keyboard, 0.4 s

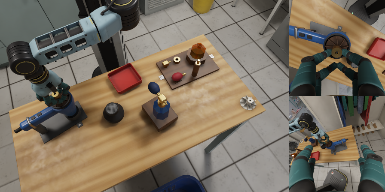R -605 413 459, 52 60 -61, -86 34 -39, 112, tips 19 -66 131, 19 66 131, -19 66 131, -19 -66 131. L -333 630 330, 0 100 0, 63 0 78, 19, tips 19 17 131, 19 -18 131, -19 -6 127, -19 7 127. Base. Camera 824, -3 89 46, 100 4 0

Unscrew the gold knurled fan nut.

L> d4 w10 q35 x15 thumb 0 -2 0 index 0 4 -2 middle 0 1 0 ring 0 -2 -1
